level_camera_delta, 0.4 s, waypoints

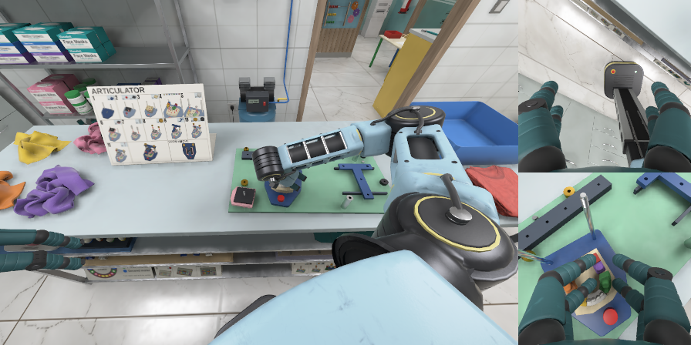R 113 491 393, 42 79 45, 74 0 -68, 19, tips 19 -18 131, 19 18 131, -19 18 131, -19 -19 131. L -344 299 52, 0 100 0, 84 0 55, 112, tips 19 66 131, 19 -66 131, -19 -66 131, -19 66 131. Base. Head -33 50. Camera 574, 0 76 65, 100 0 0

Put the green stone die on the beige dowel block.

R500500500500500500491t500505500i500496500m500496500r500506500 L500500500 B500500500
